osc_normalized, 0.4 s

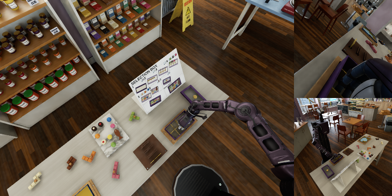R 502 -194 31, 0 14 -99, 5 99 14, 15, tips 12 26 104, 20 53 105, 4 53 105, -8 34 51, -18 33 47. Base. Camera 472 106 1008, 34 -27 -90, -72 -69 -6

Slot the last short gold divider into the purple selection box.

[0.013, 0.042, 0.229, 0.002, 0.002, -0.055, 0.62, 0.000, 0.000, 0.000, 0.000, 0.000, 0.000, 0.008, -0.005, 0.003, 0.000, -0.001, 0.008, -0.001, -0.003, 0.008, 0.000, 0.000, 0.000]
